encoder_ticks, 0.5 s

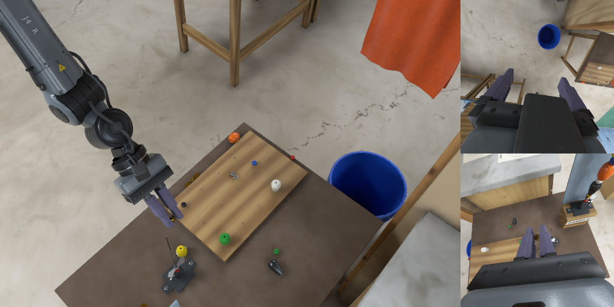R joints 10 111 -66 116 12 -11 -82, 390 -562 280, 71 -3 -70, -4 -100 0, 14. L joints 139 -10 129 78 74 52 -149, 541 374 591, 0 0 -100, 0 -100 0, 94. Torso joints 648. Base. Camera 710 -742 1040, -37 40 -84, 74 68 0
2165,3306,1294,3373,2189,1925,1115,14,3624,1940,3519,2938,2894,2641,355,94,648,0,0,2048

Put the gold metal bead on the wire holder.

2164,3294,1312,3296,2174,2009,1111,9,3624,1939,3519,2938,2894,2641,355,94,648,0,0,2048
